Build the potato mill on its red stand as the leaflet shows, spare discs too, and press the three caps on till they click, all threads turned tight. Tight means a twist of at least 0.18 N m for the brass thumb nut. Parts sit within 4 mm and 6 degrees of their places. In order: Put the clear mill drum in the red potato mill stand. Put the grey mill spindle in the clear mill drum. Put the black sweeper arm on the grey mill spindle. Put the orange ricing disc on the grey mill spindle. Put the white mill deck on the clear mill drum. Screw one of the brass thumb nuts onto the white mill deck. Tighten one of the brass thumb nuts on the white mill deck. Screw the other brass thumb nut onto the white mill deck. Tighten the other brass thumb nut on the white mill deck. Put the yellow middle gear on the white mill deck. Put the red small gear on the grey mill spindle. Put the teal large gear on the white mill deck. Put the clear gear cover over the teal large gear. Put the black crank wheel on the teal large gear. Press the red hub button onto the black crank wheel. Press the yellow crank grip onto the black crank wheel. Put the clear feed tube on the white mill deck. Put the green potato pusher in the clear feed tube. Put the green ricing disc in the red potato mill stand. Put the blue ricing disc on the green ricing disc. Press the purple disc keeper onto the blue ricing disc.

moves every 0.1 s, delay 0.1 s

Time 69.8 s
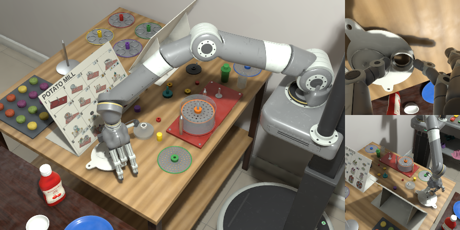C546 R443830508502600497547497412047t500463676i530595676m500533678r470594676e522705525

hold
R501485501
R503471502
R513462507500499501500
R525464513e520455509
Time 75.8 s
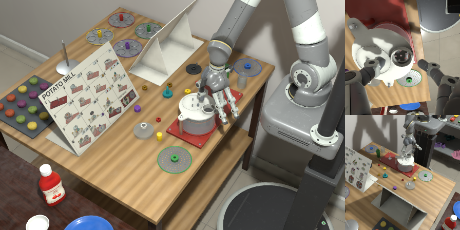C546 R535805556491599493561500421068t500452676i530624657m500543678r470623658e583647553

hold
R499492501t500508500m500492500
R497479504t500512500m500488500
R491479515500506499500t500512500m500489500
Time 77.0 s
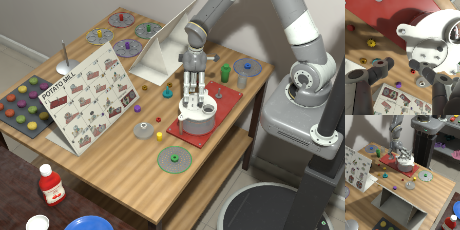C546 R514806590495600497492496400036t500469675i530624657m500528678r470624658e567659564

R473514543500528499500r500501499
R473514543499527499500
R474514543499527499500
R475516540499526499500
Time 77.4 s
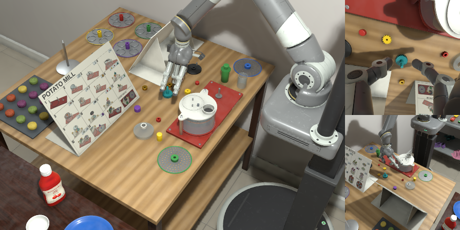C546 R502812610497600496450495414040t500467676i530625657m500531678r470624657e556673571

R478520535499523500500
R484524525500516500500
R492527514501507501500
R496527505
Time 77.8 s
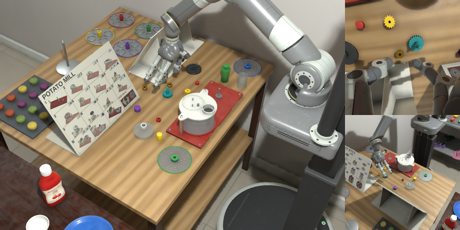C546 R494822624497600496426495433040t500467676i530625657m500531678r470625657e549688577

R499525501
R500518499
R501508499
R501501499500500500500e498500498
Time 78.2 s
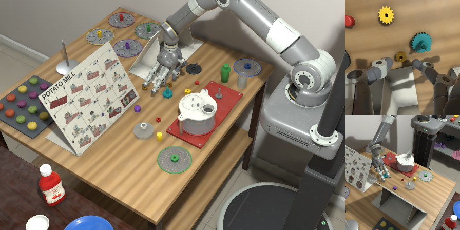C546 R493832624496600496426495433040t500467676i530625657m500531678r470625657e547693579

Re498500497
hold
hold
R500506501
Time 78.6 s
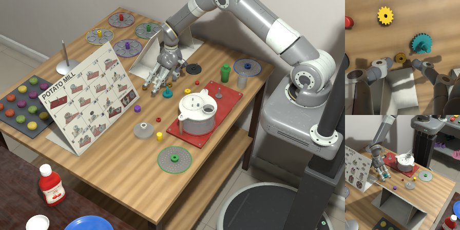C546 R493832624496600496426495433040t500467676i530625657m500531678r470625657e547693578

R500513501
R500515501
R500512500
R500506500
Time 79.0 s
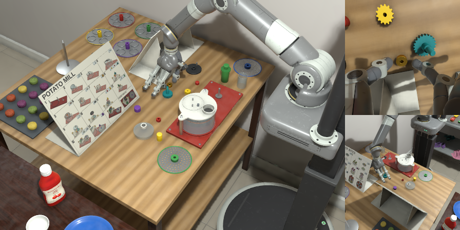C546 R493837625497600496426495433040t500467676i530625657m500531678r470625657e546697580

hold
hold
Rt500504500m500495500
hold
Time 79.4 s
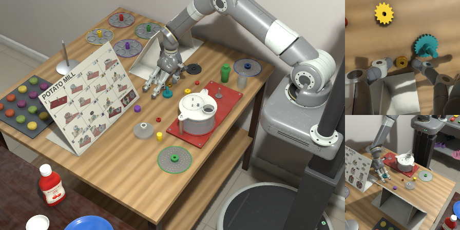C546 R493837625497600497426495433039t500468675i530625657m500530678r470625657e546697580

Rm500495500
Rt500504500m500495500
Rt500504500m500495500
Rt500504500m500495500
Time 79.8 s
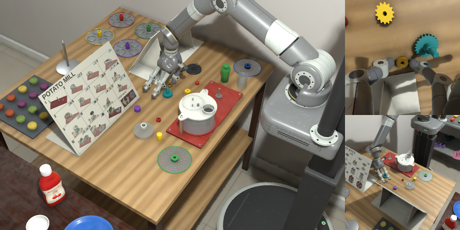C546 R493837625497600497426495433029t500471675i530625657m500523678r470625657e546697580

Rt500504500m500495500
Rt500504500m500495500
Rt500504500m500495500
Rt500501500m500498499
Rt500503499i500497502m500494497r500497502
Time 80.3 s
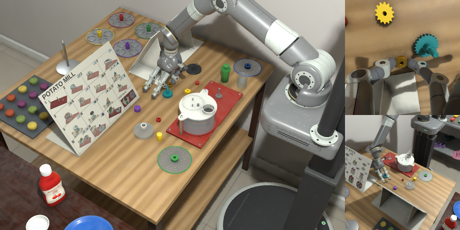C546 R493837625497600497426495433022t500474676i530625657m500519679r470625657e546697580

Rt500506498i500493506m500489496r500493506
R500502499t500507498i500493506m500488496r500493506
Rt500508498i500492506r500492506
R500499499i500492506r500492506
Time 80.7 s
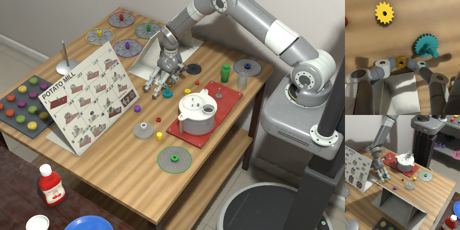C546 R493837625497600497426495433020t500474676i530617663m500518678r470617663e546697580

R500494499i500492506r500492506
R500490499i500492505r500492505
R500488500i500492505r500492505
R500491500i500492505r500492505
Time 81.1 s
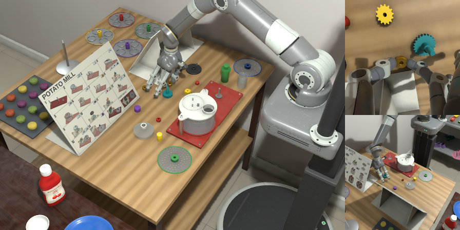C546 R493834625496600497426495433020t500475676i530607670m500518678r470607670e546694579

R500496500i500492505r500492505
hold
hold
R503487497
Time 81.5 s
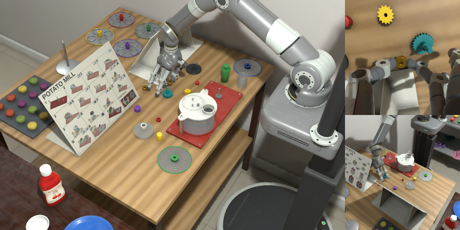C546 R493833625496600496426495433020t500475676i530600675m500518678r470600675e547694579

R508475492500501500500
R518471482500504500500
R528474473500506500500
R532476469500506500500
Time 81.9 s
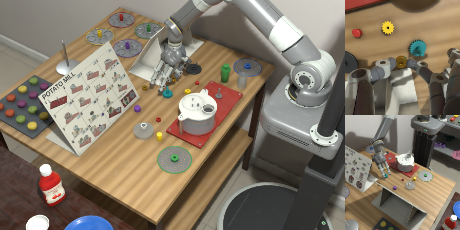C546 R501821617496600497423495437020t500475676i530599675m500518678r470599675e552679573

R533477468500506499500e516463475
R533477468500506498500
R533477468500506499500
R533477468499507499500
